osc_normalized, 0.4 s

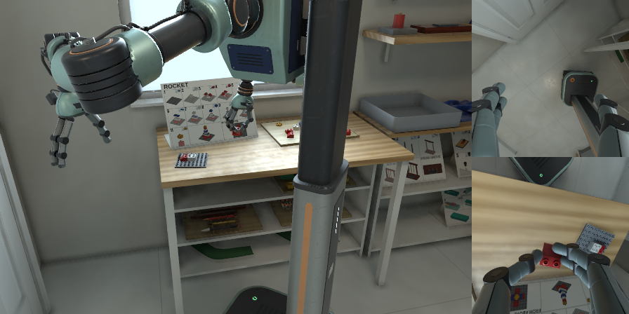R 327 -317 147, 17 6 -98, 59 79 16, 19, tips 0 -20 145, 12 11 144, -12 22 147. L 367 395 336, 0 0 -100, 0 -100 0, 126, tips 0 75 145, 12 -74 147, -12 -74 147. Base. Camera -362 973 717, 43 -79 -43, -88 -47 -1

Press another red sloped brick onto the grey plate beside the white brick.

[0.196, 0.097, -0.038, -0.173, -0.096, 0.401, 0.93, 0.000, 0.000, 0.000, 0.000, 0.000, 0.000, 0.000, 0.000, 0.000, -0.002, 0.002, 0.000, 0.000, 0.000, 0.000, -1.00, 0.000, 0.000, 0.000, 0.000, 0.000, 0.000, 0.000, 0.000, 0.000, 0.000, 0.000, 0.000]
